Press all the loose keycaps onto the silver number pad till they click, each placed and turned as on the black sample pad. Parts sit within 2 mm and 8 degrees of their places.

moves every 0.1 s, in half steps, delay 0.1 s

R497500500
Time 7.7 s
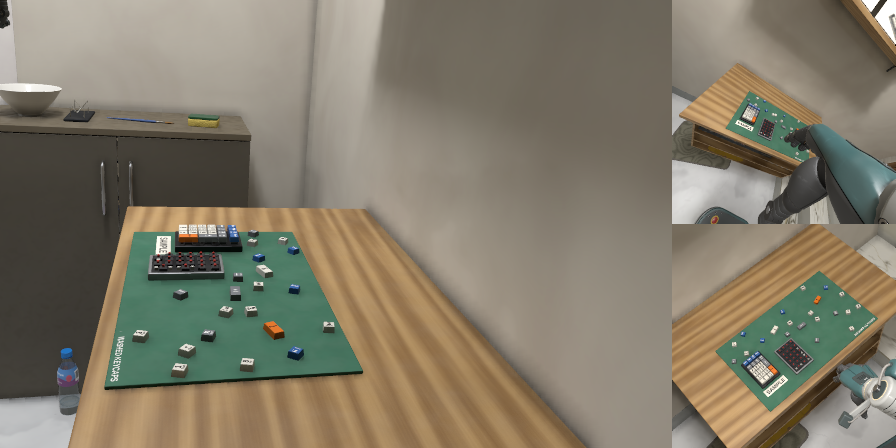C518 R352512506500600500600500504096t515488623i521606624m504606625r487607622l472604602e369457434

Rm500498500
Ri498500500m500481499r500489501l500498501
Ri496500500m500456485r500458494l502476507
Ri495500500m502445462r502436467l506446496
Rm502458456r503449447l507439468
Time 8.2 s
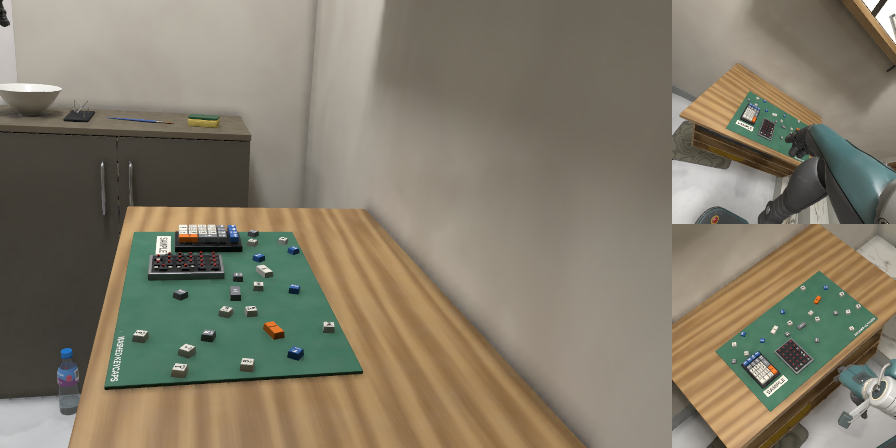C518 R352512506499600500600501504086t515488623i518605624m504573618r487578620l473590608e369457434

Ri498500500m502482468r502476456l504462454
Rl502488463
Rm500499494l500500483
Rm500500496r500501495l501500494
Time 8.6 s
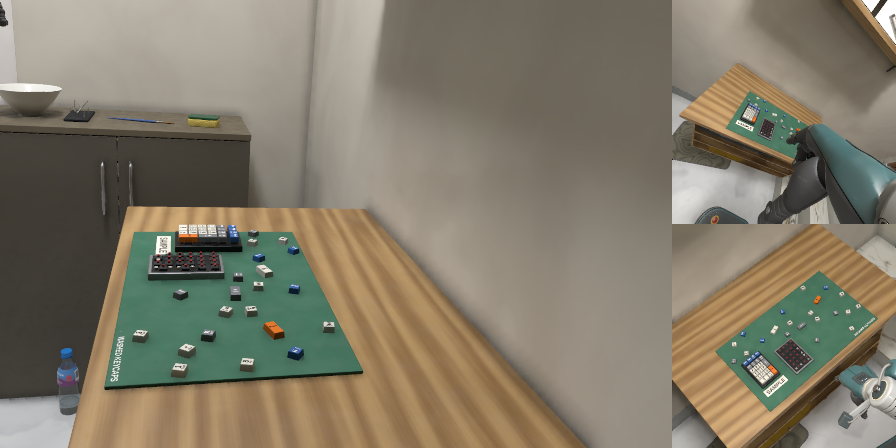C518 R352512506499600500600501505072t515488623i516605624m506544578r490539571l478539563e369457434

Rr500500498 B501503500
Rr500500498 B504510500
Rr500500499 B509521500
B514532501
